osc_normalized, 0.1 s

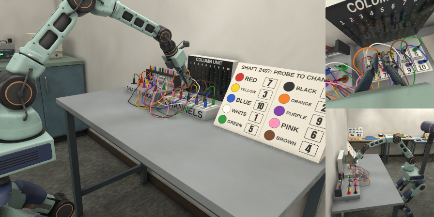R 776 -39 141, 63 0 -78, 0 -100 0, 13. Base. Camera -111 -848 402, 63 70 -33, 75 -66 3

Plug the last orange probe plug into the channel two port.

[0.005, 0.001, -0.045, 0.000, 0.000, 0.000, 1.00, 0.000, 0.000, 0.000]
